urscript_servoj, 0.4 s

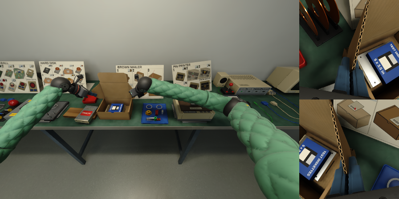R joints 68 27 -75 114 44 -70 44, 749 116 161, 51 43 -74, 65 -76 1, 2. L joints 20 57 -12 116 71 -70 -8, 750 405 161, 53 -42 -73, -62 -78 -1, 2. Torso joints 720. Base. Head 0 40. Camera 148 4 627, 76 0 -65, 0 -100 0
servoj([1.1895, 0.4777, -1.3151, 1.9943, 0.7747, -1.2261, 0.7741]) # right
rq_move(250) # right
servoj([0.3565, 1.0011, -0.2011, 2.0217, 1.2461, -1.2210, -0.1483]) # left
rq_move(250) # left
set_torso([0.720])
set_base([0.000, 0.000, 0.0000])
set_head([-0.0015, 0.6979])

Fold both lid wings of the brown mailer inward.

servoj([1.1583, 0.3506, -1.3432, 2.0139, 0.4831, -1.5436, 1.1833]) # right
rq_move(255) # right
servoj([0.2990, 0.9462, -0.2065, 2.1762, 0.8274, -1.2606, 0.3544]) # left
rq_move(255) # left
set_torso([0.719])
set_base([0.000, 0.000, 0.0002])
